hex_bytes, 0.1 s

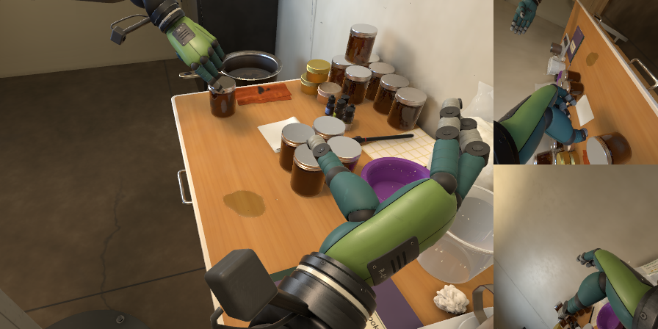R 123 180 240, 8 -9 99, 92 -38 -11, 96, tips 15 -12 123, 21 106 124, 4 106 125, -13 107 122, -28 104 102. L -74 362 662, 43 86 26, -51 0 86, 35, tips 15 -13 124, 15 -83 125, 6 -44 74, -10 -40 66, -22 -40 60. Camera 1181, 0 68 73, 100 -1 0

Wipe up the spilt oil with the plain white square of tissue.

80080080080080080000080080080080080080080080080080080080080080080080074C8A77F772E81EAF38007F48007FD82A802800800800800800800800800800
